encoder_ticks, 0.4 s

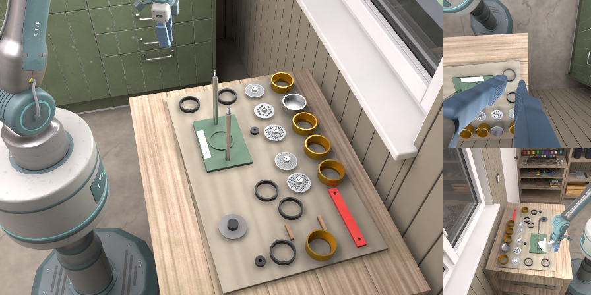R joints -48 22 107 1 51 56, 371 376 279, -1 0 -100, 15 99 0, 20. Torso joints 266. Base. Camera 492 -837 1182, 3 64 -77, 100 -4 0
1507,2299,3264,2055,2628,2684,20,266,0,0,2048

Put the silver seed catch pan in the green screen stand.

1608,2386,3169,2063,2613,2758,20,266,0,0,2048
